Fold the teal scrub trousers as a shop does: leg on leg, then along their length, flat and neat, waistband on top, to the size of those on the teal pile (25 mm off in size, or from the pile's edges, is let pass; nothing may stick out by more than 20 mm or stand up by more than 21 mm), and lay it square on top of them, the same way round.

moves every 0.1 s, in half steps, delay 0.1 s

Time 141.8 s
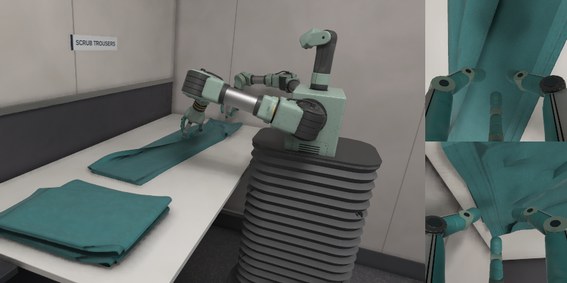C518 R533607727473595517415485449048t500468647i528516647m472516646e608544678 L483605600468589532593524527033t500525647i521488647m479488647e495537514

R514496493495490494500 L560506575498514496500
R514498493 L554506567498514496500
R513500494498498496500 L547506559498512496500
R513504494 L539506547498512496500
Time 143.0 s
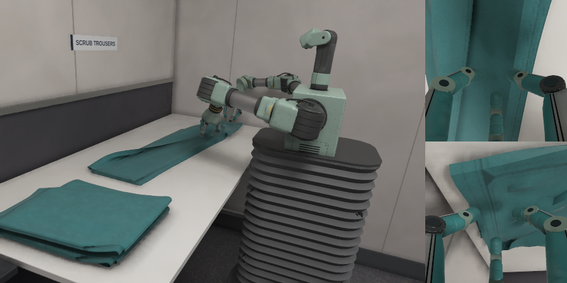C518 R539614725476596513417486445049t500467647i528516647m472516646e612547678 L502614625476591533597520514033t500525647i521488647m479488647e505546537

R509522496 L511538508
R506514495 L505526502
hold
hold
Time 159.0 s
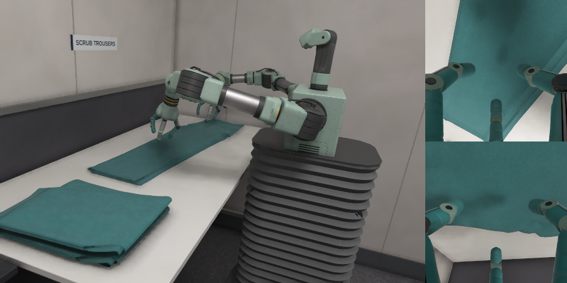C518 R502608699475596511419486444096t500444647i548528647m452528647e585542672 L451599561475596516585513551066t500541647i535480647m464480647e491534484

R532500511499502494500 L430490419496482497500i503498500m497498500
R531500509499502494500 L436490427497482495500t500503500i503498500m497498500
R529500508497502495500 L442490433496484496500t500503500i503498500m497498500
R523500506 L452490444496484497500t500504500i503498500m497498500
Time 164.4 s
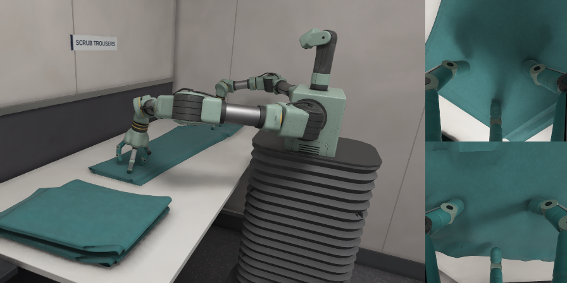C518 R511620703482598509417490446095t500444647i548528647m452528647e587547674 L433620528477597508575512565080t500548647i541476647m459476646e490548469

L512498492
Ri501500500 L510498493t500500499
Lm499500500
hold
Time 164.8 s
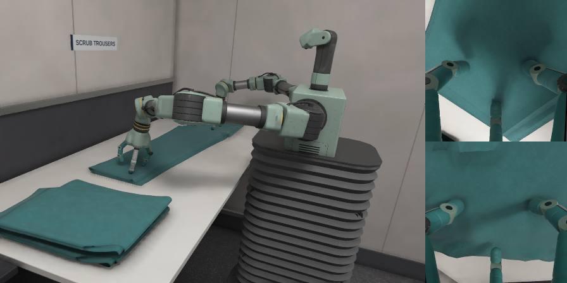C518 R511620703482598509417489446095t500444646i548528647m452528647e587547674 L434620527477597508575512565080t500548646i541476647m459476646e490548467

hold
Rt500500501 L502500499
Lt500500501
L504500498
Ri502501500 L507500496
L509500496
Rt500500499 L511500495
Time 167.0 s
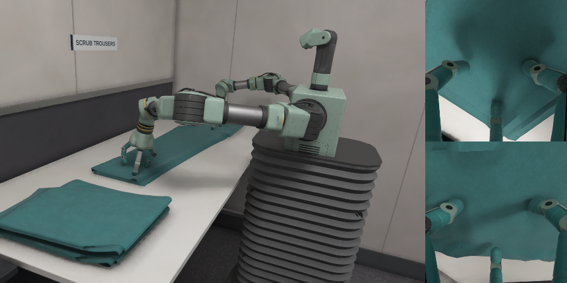C518 R511620703482598509417489446096t500444647i548528646m452528647e587547674 L438620525477597508575512566079t500548647i541476647m459476647e491547464

R510500493 L519502488
R512500492500498500500t500500499 L522502487499498498500t500501499m497499499
R513500491 L526502485
R513500489500496500500i503500500 L528502484499498498500m496499500
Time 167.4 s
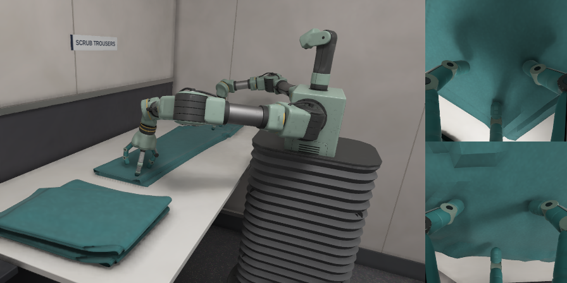C518 R512620702481598509417489445095t500445646i548529646m452528647e589547674 L441620524478597507574512567080t500548646i541476647m459476646e492546461

R513500489t500499500i503499501 L530502483499498498500
R513500489 L529500481499496498500t500500501
R514500488500498500500 L531500482
R515500490500496500500 L533502481500496496500
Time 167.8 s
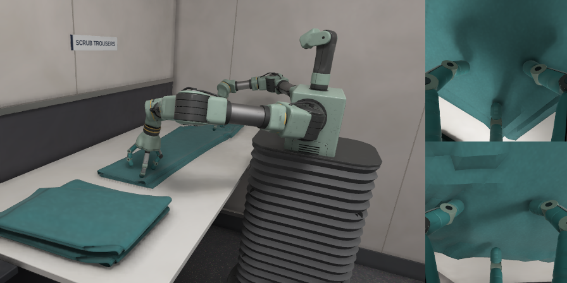C518 R514620700481598509418489443095t500444646i548529647m452528647e591547675 L446620521479597507573511568080t500548646i541476647m458476646e493545458

R517500489t500499501 L535502480
R517500489502496499500i503498500 L535502480498496496500
R516502487502496499500 L538502481m497499501
R518502487t500498500 L539502480499496498500
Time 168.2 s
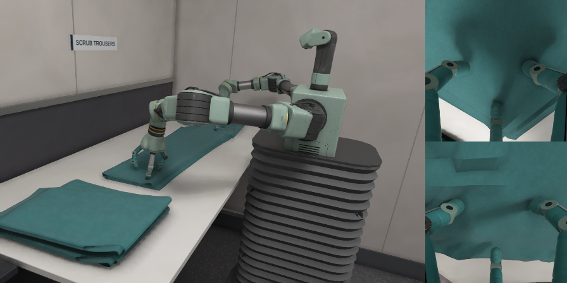C518 R516620699481598509420489442096t500445647i548529647m452528647e594547676 L452620518480598506571510569080t500548646i541476647m458476646e495544454

R518502487500496500500i503498499 L539502480500496496500
R519502488500496500500 L541502479
R519502488500496500500i503498499 L541502479498496496500t500502501
R519500488500496500500i503498500 L543502478498496496500
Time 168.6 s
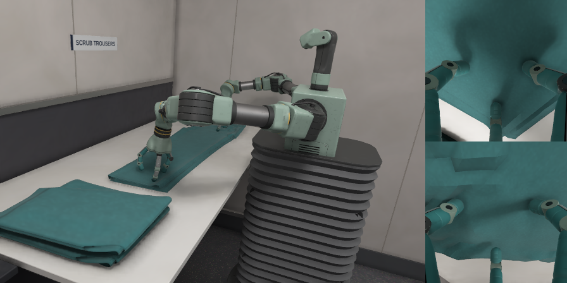C518 R518620697480598508421489440096t500444647i549528646m452528647e597547676 L458620515482598505570509571079t500548647i541476647m459476647e496543450

R520500486500496500500 L543502478
R521500487500496500500 L543502478500496496500
R520502486500496500500i501499500 L543502478t500501500
R521502487500496500500 L545502478498496496500
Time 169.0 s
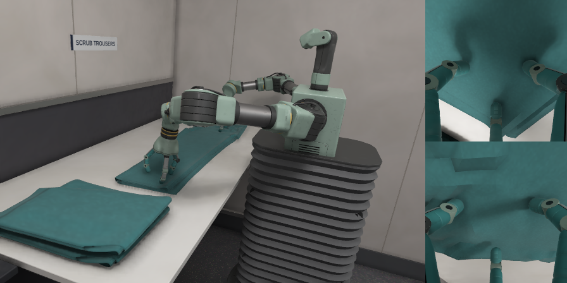C518 R521620695480598508422489438096t500444647i550528646m452528647e600547677 L465620512484599504569508572080t500548647i541476647m459476647e498542445

R518502487499496498500 L546504479498496496500
R521500487499496498500 L546504479498496496500t500501499
R521500487500496500500i501499501 L546504479500496496500
R521500487500496500500 L544502480500496496500
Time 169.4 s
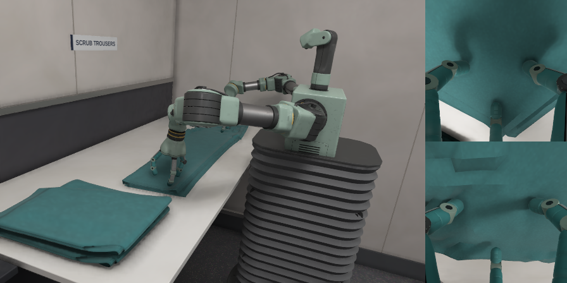C518 R524620694480598507424489436096t500444647i550528646m452528647e603547677 L473621509485599503567508574080t500548646i541476647m459476647e500542442

Ri500499501 L533502486t500502500m496500500
hold
Rt500499499
hold
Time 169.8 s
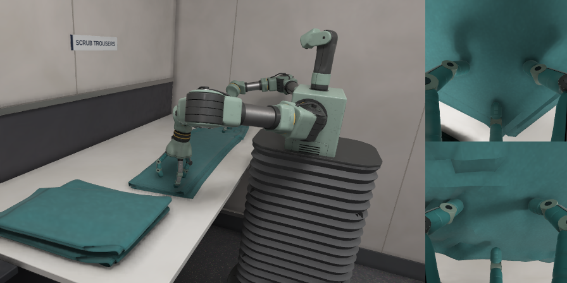C518 R525620693480598507425489435096t500443646i548528647m452528647e605547678 L476621507487599503566507575080t500548646i541476647m459476646e501541440

L502502499500500500500t500501501
R505502497 L505502497
R510502493502498499500e502494499 L516500492502498499500
R515500490502496499500i501500499 L530500485m496499501
R518500487t500500501 L542500481503496496500t500501500
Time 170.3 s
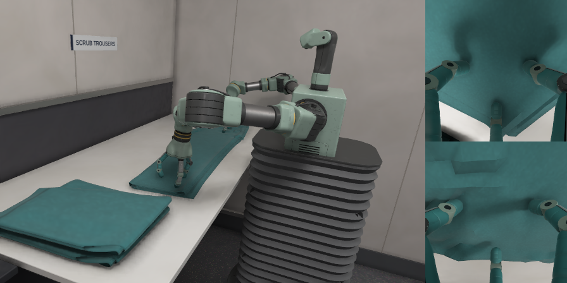C518 R526620692480598507425489434095t500443646i547528647m452528647e606546678 L478621506487599503566506575080t500549647i541476647m458476646e502541439

R521500487500496500500i503499500 L546502479503496496500
R519500488500496500500i503499500 L546500481504496496500
R519500488500496500500 L544500480504496496500
R519500488500496500500i503498500 L542500481504496496500
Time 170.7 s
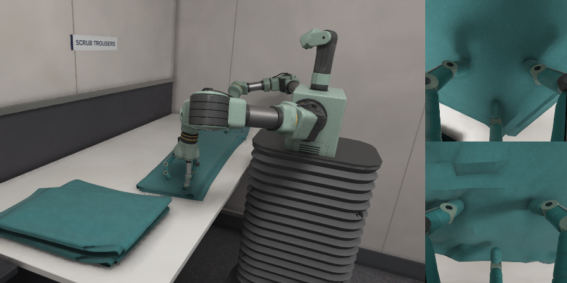C518 R528620690480598506427489433096t500444647i548529646m452528647e609547678 L486620503489599505564503577080t500549647i541476647m459476647e505542434

R519500488500496500500 L542500481504496496500t500499500
R519500488500496500500 L543500483504496496500
R519500488500496500500 L541500484
R519500488500496500500 L539502485503496496500m495499501
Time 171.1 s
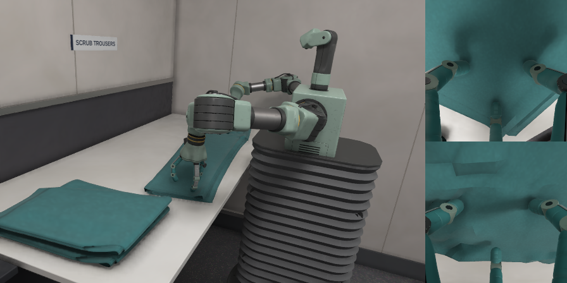C518 R531620689480598506428489431096t500444647i549528646m452528647e612547678 L493620501491599506562500578079t500548647i541476647m459476647e508542430

R517500489 L539502485503496496500
R517500489500496500500 L539500485504496496500m494499501
R517500489 L537500484
R517500489499496498500 L535500485505496497500m493499500
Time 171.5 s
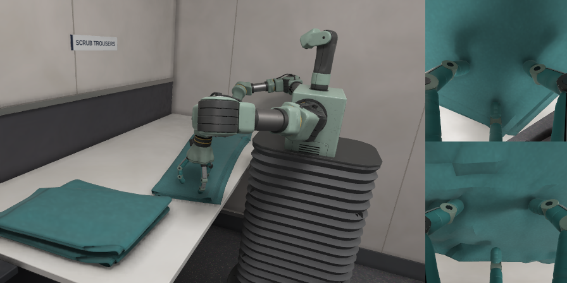C518 R533620687479598505430489429096t500444647i549528646m452528647e614548678 L499620498493599508561498579079t500548647i541476647m459476647e510543426

R515502490 L535502485
R513502491502496499500 L534502487504496496500
R513500491 L532502488
R514500493500498500500i502499501 L529500490
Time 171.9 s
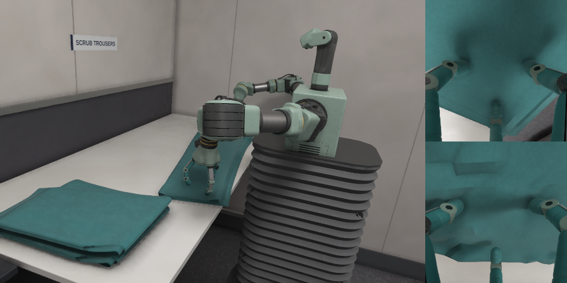C518 R535620686480598505431490428096t500444647i549528646m452528647e616548678 L505620496495599509559496580079t500548647i541476647m459476646e513544423

R514500493500498500500 L529500490504498498500
R513500494 L527500491504496498500m493499501e511498490
R513500494500498500500 L524500490e512498487
Ri502499500 Le505496493
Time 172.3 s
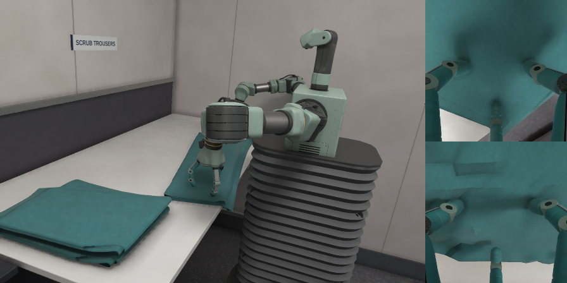C518 R537620685479598505432489427096t500444647i548528647m452528647e618548678 L508620495495599510558495581080t500548647i541476647m458477647e515544421

R507502496
L504502498502500499500
Lm495498500
hold
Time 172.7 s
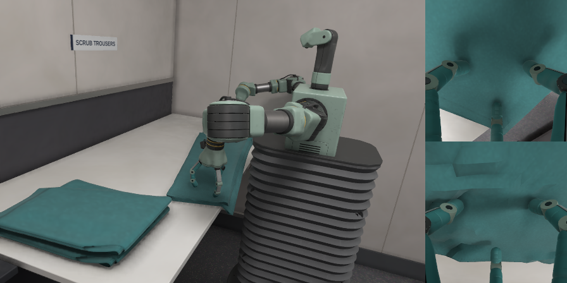C518 R537620685479598505432489427096t500444647i548528647m452528647e618548678 L509620495496599510558494581080t500548647i541476647m457477647e515543421

R504498498t500503500i499498500m502499500 L502500499t500499500i499501500m498499500
R504490498t500510499i488492499m513492499 L500488500i500500499m499499501
R504476498t500522497i473484495m528484495 L498472501i499501500m500499501
R502460499t500534492i459476485m541476485 L495452503m501500500
R501446497t500532491i465480485m535480485 L492438502t500499500m503501500
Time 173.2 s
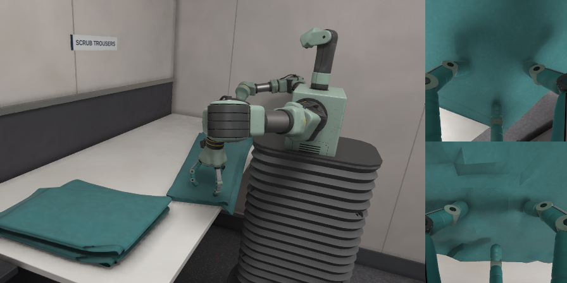C518 R537618685480598505432489427058t500459645i531518645m470517644e619548678 L509618495496599510558494581080t500547647i540477647m457476647e516542420

R501438497t500487503i517510504m482510505 L488428504t500496499i495503499m505502499
R501432497t500485506i521513510m478513510 L486424503t500498500i499500500m503501500
R502430499t500478506i527516510m472516510 L487420504t500495499i494503499m505503499
R502432499t500498501i507504502m493504502 L487420504t500500501i501499500m501500500
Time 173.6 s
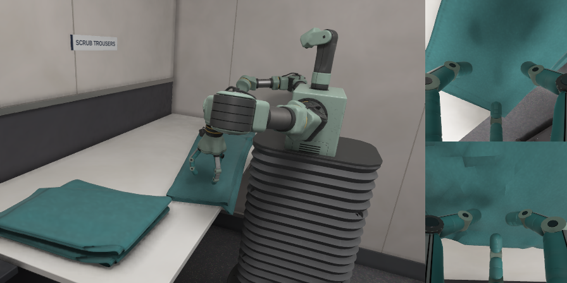C518 R537608685479598505432489427056t500462647i530518646m470517646e620545678 L507606496496599511558494581073t500545646i538478646m461477647e518535420

R502434499t500499500i504502501m496503501 L488424504
R501438497t500483501i499499500m501499500 L490430503t500501500i502499500m499500500
R502448499t500480499 L492440502
R501458497t500492499 L492450502
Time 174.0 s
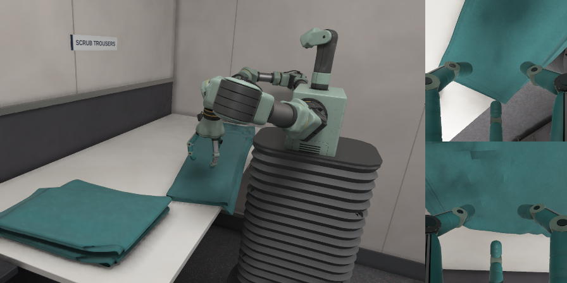C518 R538597685479598505432489427071t500451648i535520647m465520647e620542678 L504593496496599511558494581072t500544647i538478646m462478646e519529421

R502472499t500509499m501500500 L496468500
Rt500512500
Rt500512500
Rt500503499i494497499m506497499
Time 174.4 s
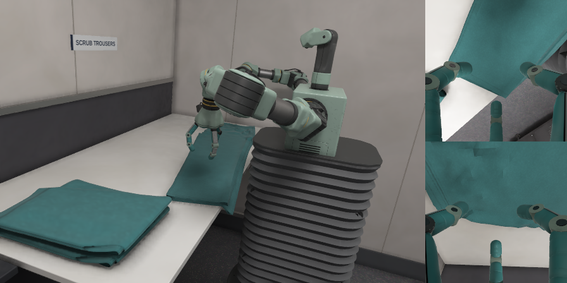C518 R538593685480598505432489427066t500456647i534520647m466520647e620541678 L503588497496599511558494581072t500544646i538478646m462478646e520527421

Rt500512497i482490494m518490494
Rt500504499i497498499m503498499
Rt500502500i505503501m494503501 B497503498
B492509494
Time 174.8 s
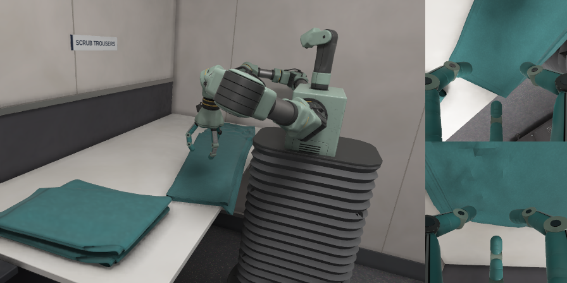C518 R538593685480598505432489427047t500463645i525515644m475514644e620541677 L503588497496599511558494581072t500544646i538478646m462478646e520527421

Rt500499501 L503498496 B485517489
B479525485
B473532481
B469538477
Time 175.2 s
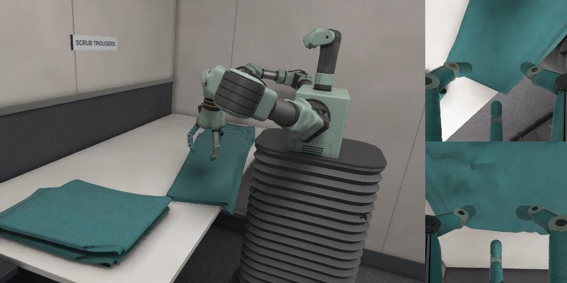C518 R546593678480598505430489430061t500461646i533519646m466519646e630541666 L506588491496599511561494579072t500544646i538478646m462478646e520527413

B464543473
B460547470
B457551467
B455555465
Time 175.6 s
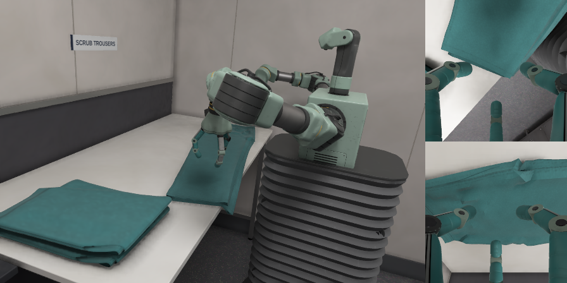C518 R565593661480598507425489435061t500461646i533519646m466519646e649541641 L511588478497599511567494574072t500544646i538478646m462478646e519527398

B453558464
B452559464
B452558464
B453557464
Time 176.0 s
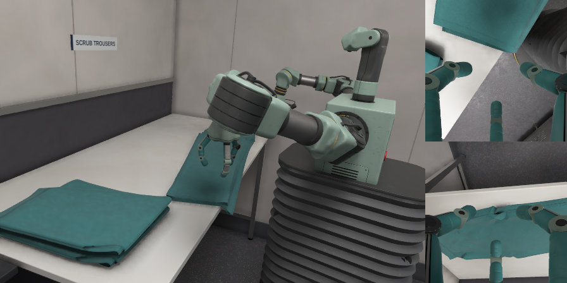C518 R588593636481598509419489443061t500461646i533519646m466519646e669541608 L515588459498599511574494567072t500544646i538478646m462478646e515527380

B454556465
B456553467
B459549469
B463544472
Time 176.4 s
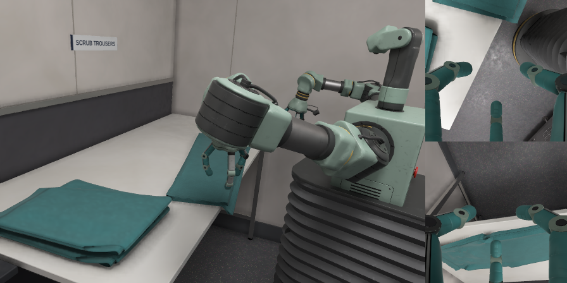C518 R608593610482598511413489451061t500461646i533519646m466519646e685541575 L518588441499599512580494560072t500544646i538478646m462478646e511527363

B467540475
B472533479
B478526483
B484519488
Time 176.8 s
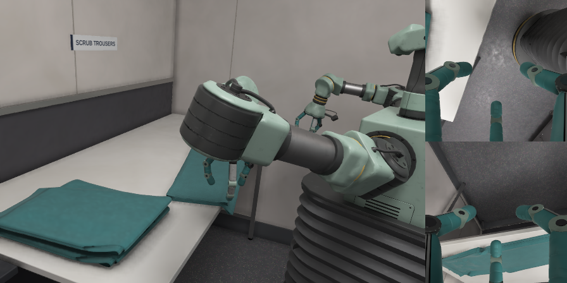C518 R619593591483598512410489457061t500461646i533519646m466519646e694541553 L519588429500599512584493554072t500544646i538478646m462478646e507527352

B489512493
hold
hold
hold
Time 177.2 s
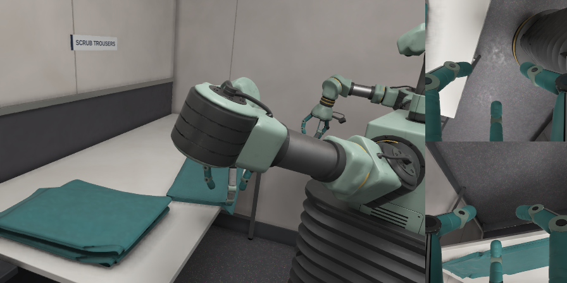C518 R622593586483598512410489459061t500461646i533519646m466519646e696541548 L519588425500599512585493553072t500544646i538478646m462478646e506527350

hold
hold
hold
hold
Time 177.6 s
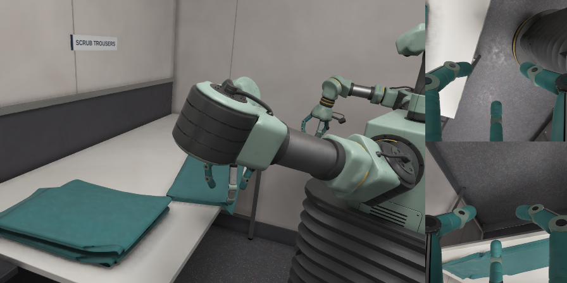C518 R623593586483598512410489459061t500461646i533519646m466519646e696541548 L519588426500599512585494553072t500544646i538478646m462478646e506527350

hold
hold
hold
R498496496
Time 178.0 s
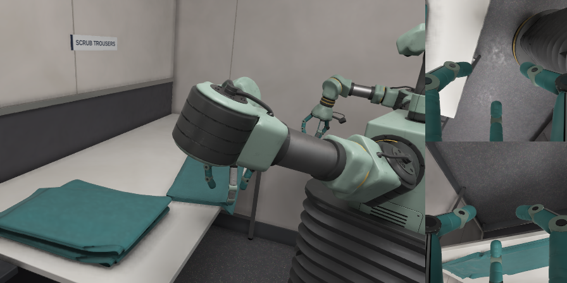C518 R623593586483598512410489459061t500461646i533519646m466519646e696541548 L519588426500599512585494553072t500544646i538478646m462478646e506527350

R493496495501496502500
R484496490502492504500
R473498487501488506500
R462498483500484509500
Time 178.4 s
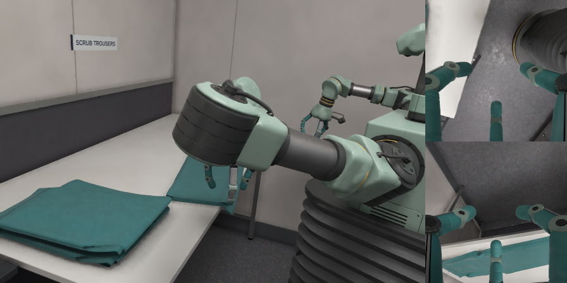C518 R620593585481597512411488455061t500461646i533519646m466519646e695541549 L519588426500599512585494553072t500544646i538478646m462478646e506527350

R452500479501480511500
R442498473500476513500e473488509
R431498465501472515500
R423496458500470518500
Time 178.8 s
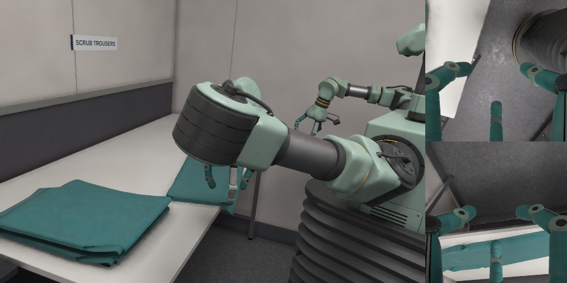C518 R610593581473596509419482444061t500461646i533519646m466519646e692540550 L519588426500599512585494553072t500544646i538478646m462478646e506527350

R414498449499466521500
R407498439496464524500e462492513
R399496432496464527500e455490513
R394492423496464531500e457492513
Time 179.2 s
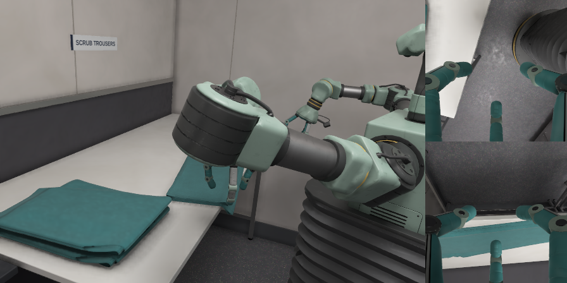C518 R594593572459591500436472429061t500461646i533519646m466519646e686539552 L519588426500599512585494553072t500544646i538478646m462478646e506527350

R391490412493462535500e451498513
R390486401492462538500e446500513
R388482393488464539500e442502513
R390478387487468540500e444504513
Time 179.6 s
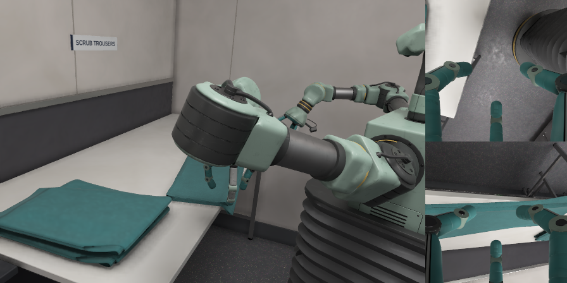C518 R574591555443581486460458419061t500461646i533519646m466519646e677538554 L519588426500599512585494553072t500544646i538478646m462478646e506527350

R392476382484470544500e439510513
R396470378480474546500e438510511
R401466378479478547500e436514510
R406462379476484546500e430516508
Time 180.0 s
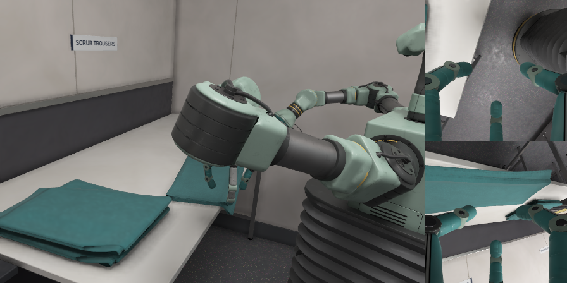C518 R553586532427559465490440420061t500461646i533519646m466519646e667539556 L519588425500599512585494553072t500544646i538478646m462478646e506527350

R412462383475488544500e425522506
R418462389473494540500e424526505
R424464397472500538500e428530503
R428466406471506537500
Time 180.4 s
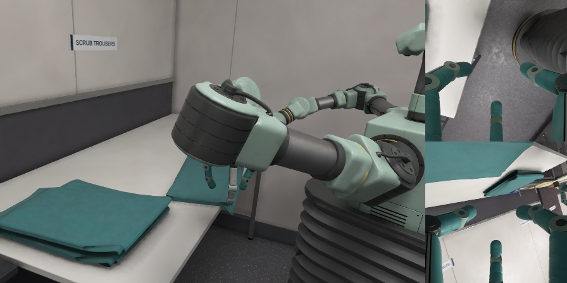C518 R539579515418537456506430429061t500461646i533519646m466519646e654542557 L519588425500599512585494553072t500544646i538478646m462478646e506527350

R436472416471512532500
R444480428473518527500e428542496
R449490438475522521500e429540493
R455502446479526515500e430544490
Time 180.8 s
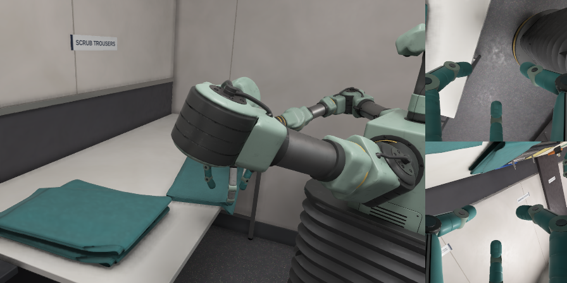C518 R528575502410516460513421440061t500461646i533519646m466519646e642548556 L519588425500599512585494553072t500544646i538478646m462478646e506527350

R462514454482528509500e430546486
R469526460485530501500e434550484
R477538462489532496500e431550479
R485546465494532492500e435552477
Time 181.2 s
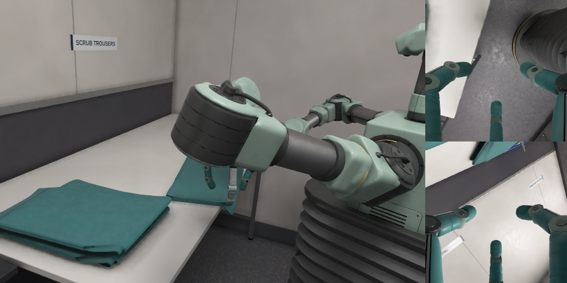C518 R521579495404510475505415447061t500461646i533519646m466519646e630555553 L519588425500599512585493553072t500544646i538478646m462478646e506527349

R495554467498530487500e438546475
R500560469503528483500e442548473
R509562469505526479500e445546471
R517566467509524478500e446548469
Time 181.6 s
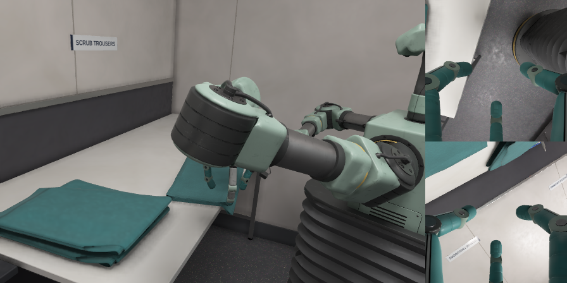C518 R520590490402519491489416447061t500461646i533519646m466519646e620564549 L519588425500599512585493553072t500544646i538478646m462478646e506527349

R523564466513520476500e451544469
R529562465516516474500e455544469
R532558466518512473500e459542467
R537552466521508474500e463542467
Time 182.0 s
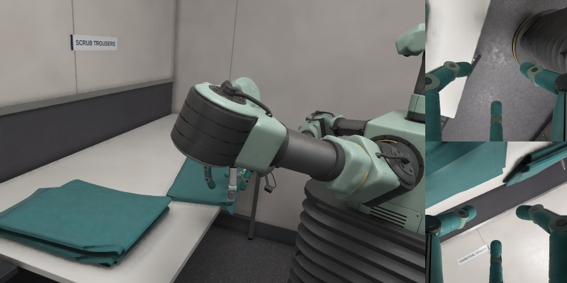C518 R525602484406534503471424442061t500461646i533519646m466519646e612572543 L519588425500599512585493553072t500544646i538478646m462478646e506527350

R538548465521506476500e463538467
R539542467521504476500e466534468
R538536468521500479500e470532468
R535528471521498480500e474528471
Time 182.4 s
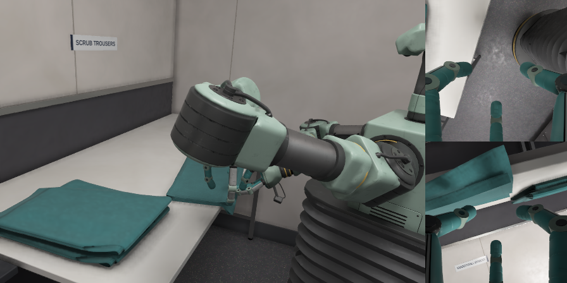C518 R531610478412546511459437434061t500461646i533519646m466519646e606578538 L519588425500599512585493553072t500544646i538478646m462478646e506527350

R535524471520496481500e478526473
R532520475519496484500e478522473
R529516477517496485500e480518479
R526514480516494487500e485518479
